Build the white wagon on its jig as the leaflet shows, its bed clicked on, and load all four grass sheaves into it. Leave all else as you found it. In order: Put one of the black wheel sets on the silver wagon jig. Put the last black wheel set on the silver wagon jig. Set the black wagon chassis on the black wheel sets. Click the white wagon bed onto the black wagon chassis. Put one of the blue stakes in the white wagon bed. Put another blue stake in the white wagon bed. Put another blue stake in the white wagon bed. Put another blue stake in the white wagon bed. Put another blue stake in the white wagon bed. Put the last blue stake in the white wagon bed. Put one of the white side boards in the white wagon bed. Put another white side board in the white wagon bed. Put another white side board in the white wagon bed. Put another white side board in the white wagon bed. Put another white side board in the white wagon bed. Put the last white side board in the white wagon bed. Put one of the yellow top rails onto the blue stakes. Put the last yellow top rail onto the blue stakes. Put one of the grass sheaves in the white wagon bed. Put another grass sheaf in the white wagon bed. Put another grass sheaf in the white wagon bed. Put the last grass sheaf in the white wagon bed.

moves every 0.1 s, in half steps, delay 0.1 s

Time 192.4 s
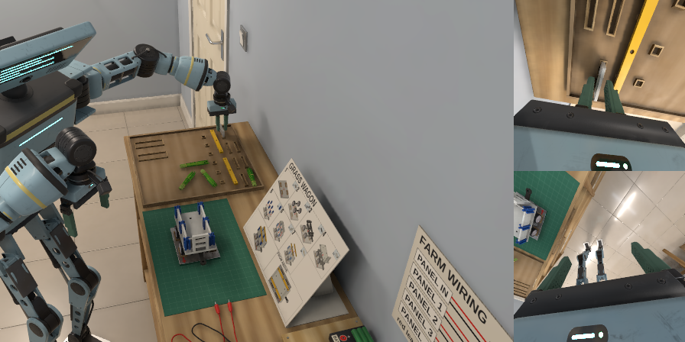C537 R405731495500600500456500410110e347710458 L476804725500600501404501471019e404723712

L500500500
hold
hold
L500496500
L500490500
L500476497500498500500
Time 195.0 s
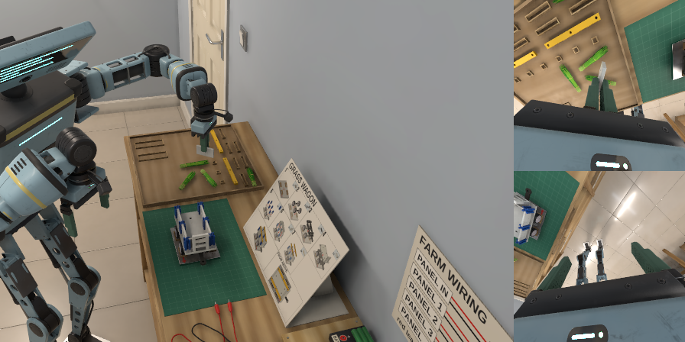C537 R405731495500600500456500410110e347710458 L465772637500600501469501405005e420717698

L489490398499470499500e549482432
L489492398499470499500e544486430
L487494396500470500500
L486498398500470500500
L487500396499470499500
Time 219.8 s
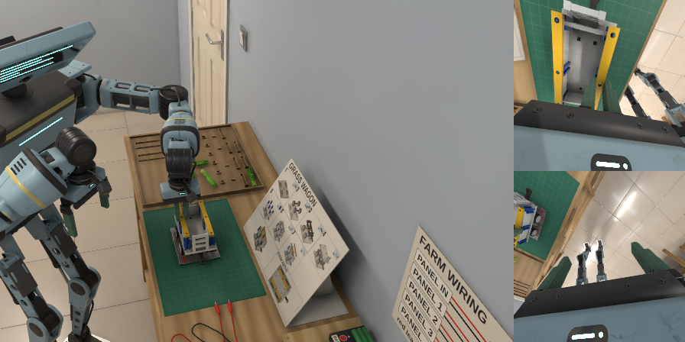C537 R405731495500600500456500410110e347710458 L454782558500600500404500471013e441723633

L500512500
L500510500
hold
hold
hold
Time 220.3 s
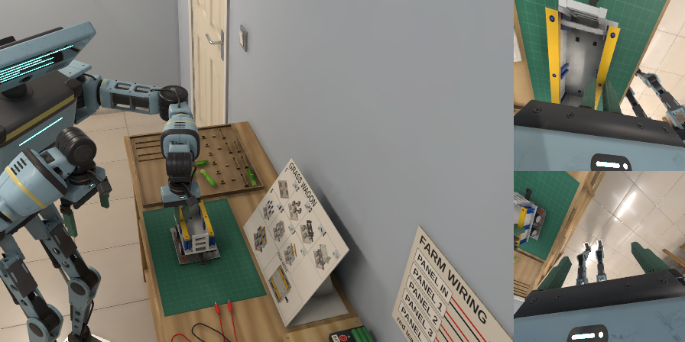C537 R405731495500600500456500410110e347710458 L454785558500600500404500471013e441724633

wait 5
L500500500500500500511
hold
hold
hold
L500498500
L500494500
L500484500500498500500
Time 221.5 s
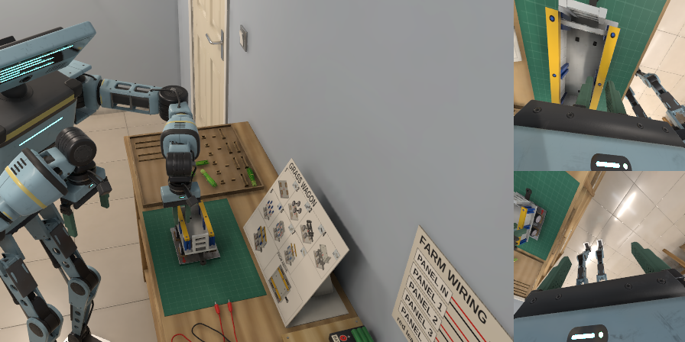C537 R405731495500600500456500410110e347710458 L454785558500600500404500471024e441724633

L500470503500492500500
L498462510500484500500
L498464518500474500500
L498472527500468500507
L495478535500464500500
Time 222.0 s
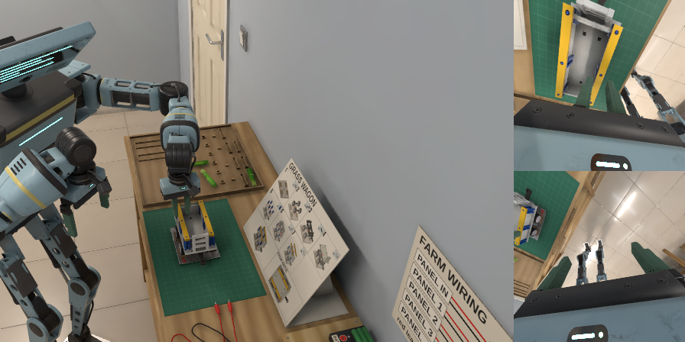C537 R405731495500600500456500410110e347710458 L454777560500600500409500459024e441720636

L495486541500462500500
L496492542500462500500
L496498542501462501500e497492541
L495500544501464501500
L495500544500464500500
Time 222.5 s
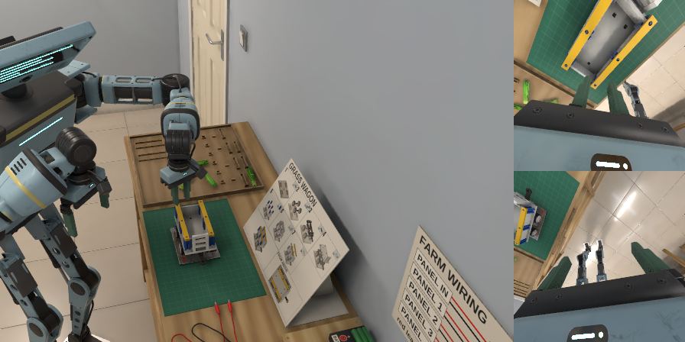C537 R405731495500600500456500410110e347710458 L453773571500600500429500430031e441718647

L495504544500462500500
L496504542500462500500
L496506542500464500500
L495506541501464501500
L493506542501464501500
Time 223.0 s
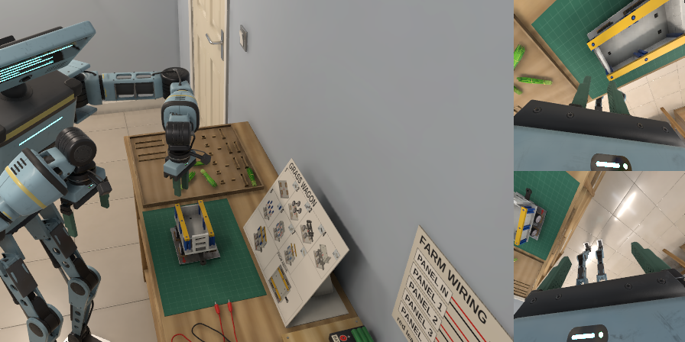C537 R405731495500600500456500410110e347710458 L451774583501600500458500409031e440719659

L495506544500462500500
L496508542500462500500
L496510542500464500500e486498541
L496510542500464500500
L496508542500462500500
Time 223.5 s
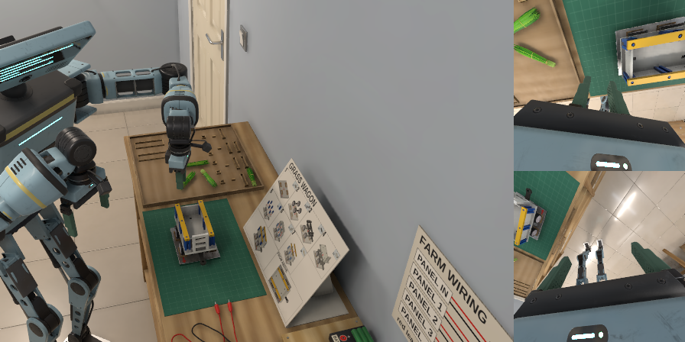C537 R405731495500600500456500410110e347710458 L450777595500600500493500400031e437720670

L495512541500462500500
L495512541500464500500
L495512541500464500500
L495512541500462500500
L495514541501462501500
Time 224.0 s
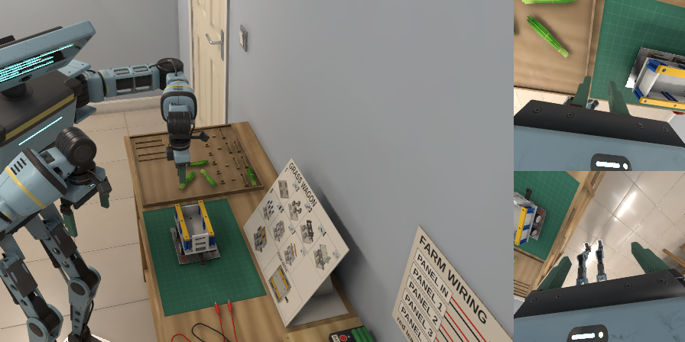C537 R405731495500600500456500410110e347710458 L449779606500600500529500404031e432721681

L496514542501464501500
L495514541500464500500
L496516540500462500500
L496516540500462500500
L495518538500464500500
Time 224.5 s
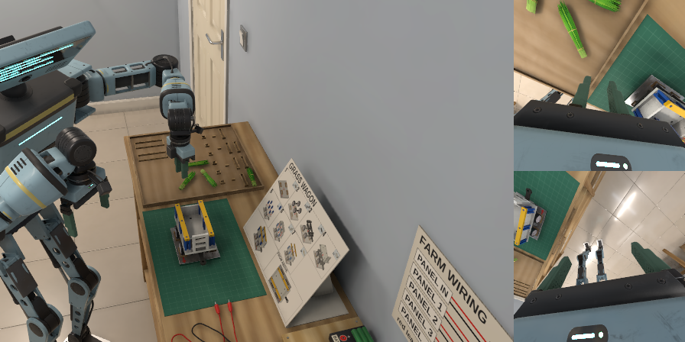C537 R405731495500600500456500410110e347710458 L447783618500600500561500421031e426723691

L495520538500464500500
L495522538500462500500
L496524537500462500500
L496526531500466500500e481498521
L497530523500470500500
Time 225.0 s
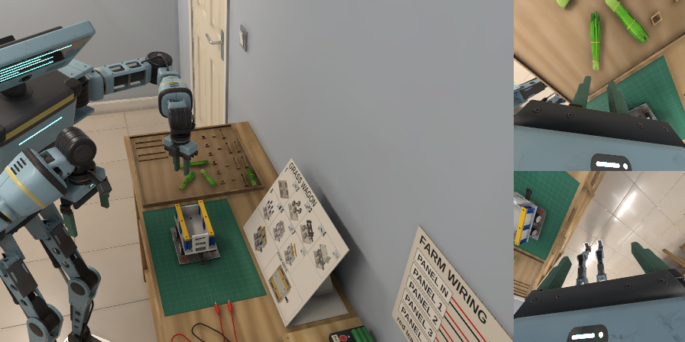C537 R405731495500600500456500410110e347710458 L446789628500600500585500447031e419724699

L500524514500476500500
L500516508500486500500
L500508503
hold
L500500500500500500500
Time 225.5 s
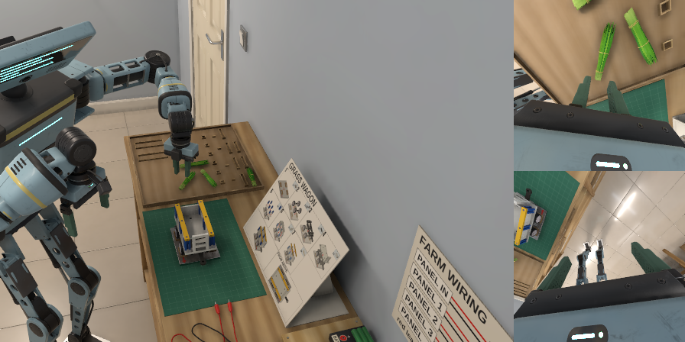C537 R405731495500600500456500410110e347710458 L446795632500600500593500464031e417724701

hold
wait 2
L500504500
L500510500
L500522500
L501534499500498500500
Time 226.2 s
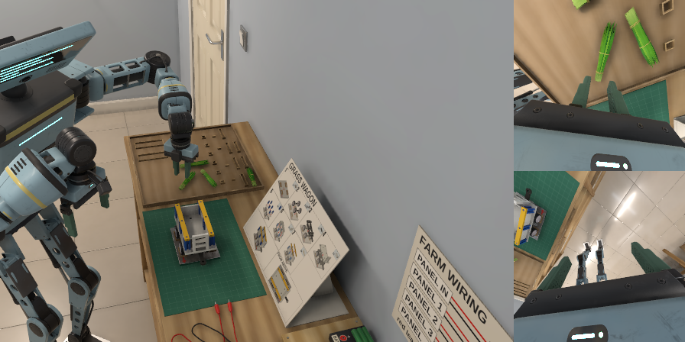C537 R405731495500600500456500410110e347710458 L446796632500600500593500464031e417725701

L501538499
L500538500
L500534500
L500528500
L500516500
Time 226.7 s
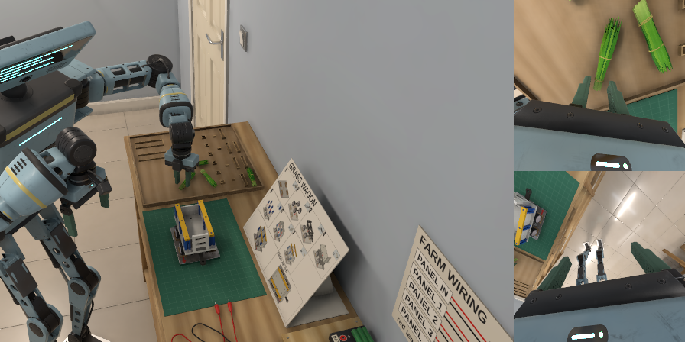C537 R405731495500600500456500410110e347710458 L446806632500600500593500465031e418728700

L500506500
L500502500
hold
hold
L500500500500500500469
hold
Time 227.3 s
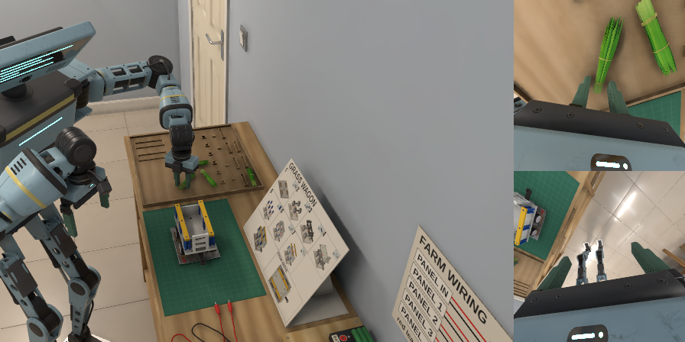C537 R405731495500600500456500410110e347710458 L446808632500600500593500464031e418729699

hold
hold
L500498500
L500496500
L500490500
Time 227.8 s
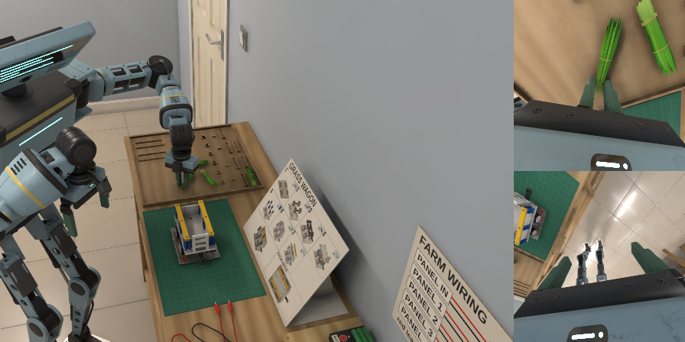C537 R405731495500600500456500410110e347710458 L446808632500600500593500464017e418728699

L500480500500504500500
L500468497500508500500
L502464493501518501500
L502466487501528504500
L503468480503532506500e517488484
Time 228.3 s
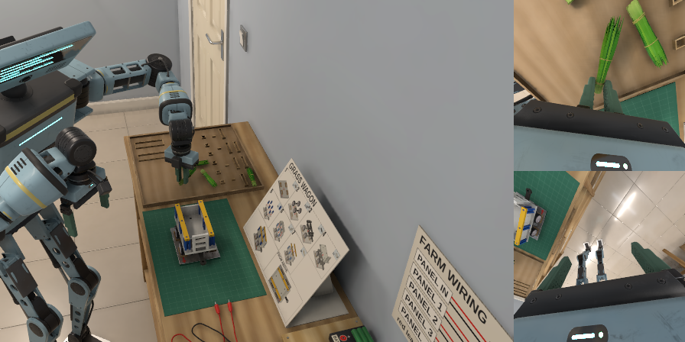C537 R405731495500600500456500410110e347710458 L446802632500600500592500460017e418727700

L503472477504534504500e522488477
L505474473503536503500
L504476472503536503500
L505478470504536504500
L505478470503534503500
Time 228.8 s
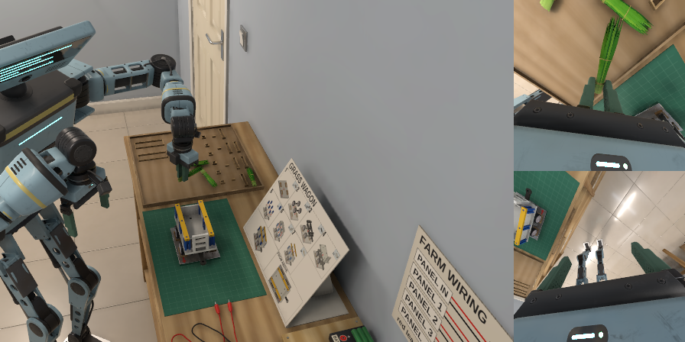C537 R405731495500600500456500410110e347710458 L447794625496600504572505430017e423725694

L505480470503534503500
L507480469504536502500
L507480466504536502500
L505482468504536502500e524488464
L507484469504536502500
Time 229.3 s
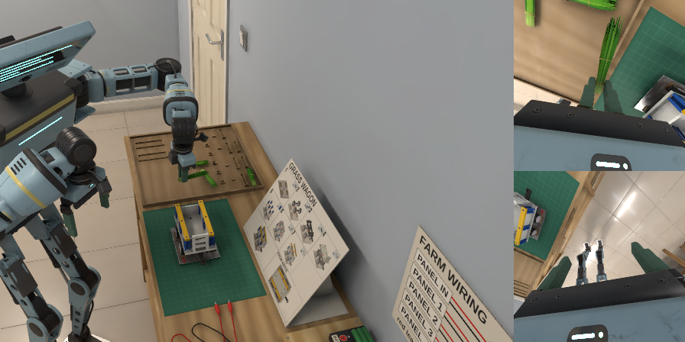C537 R405731495500600500456500410110e347710458 L448788616496600509544510411017e430724685

L507482469504536502500
L507482466504534502500
L507484466506534500500
L507486466506536500500
L508486468506536500500
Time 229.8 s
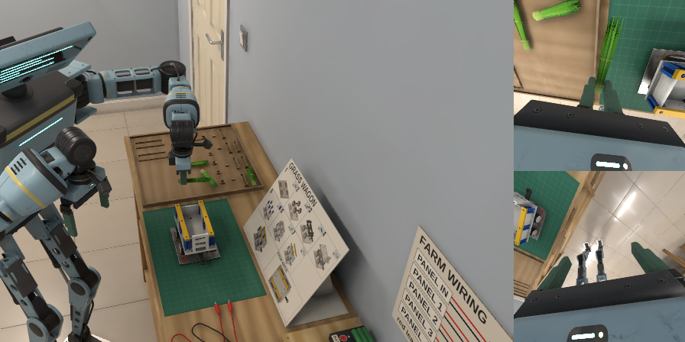C537 R405731495500600500456500410110e347710458 L450783607498599514511514402017e435721674

L509486466504536499500
L509484466504534499500
L508486465504534499500e511486462
L508488465504536499500e510484461
L508488465504536499500
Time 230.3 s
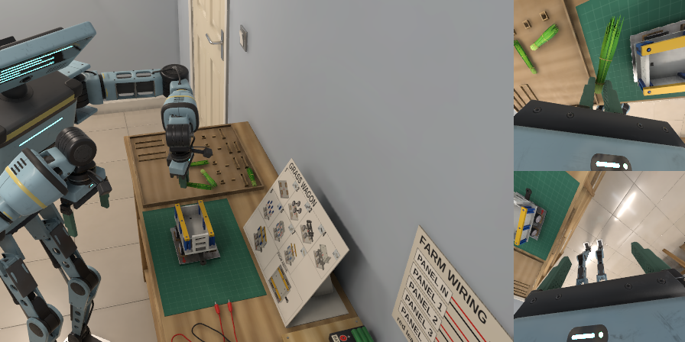C537 R405731495500600500456500410110e347710458 L452779598505598518477519404017e439719663

L508488465504536499500
L510490463504536499500
L510490463503534497500
L510490463503534497500
L508490462503536497500
